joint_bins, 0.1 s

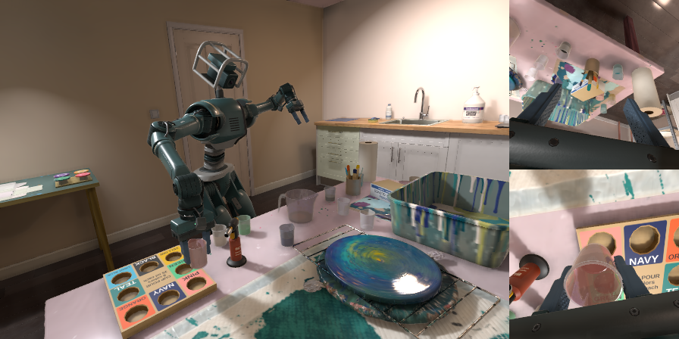R joints 73 86 -100 54 -74 68 -9, 308 -710 114, 0 0 -100, -42 -91 0, 55. L joints 110 73 -84 131 90 -83 46, 408 246 389, 49 -13 -86, 26 97 0, 87. Torso joints 421. Base. Camera 742 -1252 539, -39 88 -26, 92 38 -7

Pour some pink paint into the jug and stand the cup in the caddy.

128 128 128 128 128 128 128 112 128 128 128 128 128 128 128 201 128 128 128 128
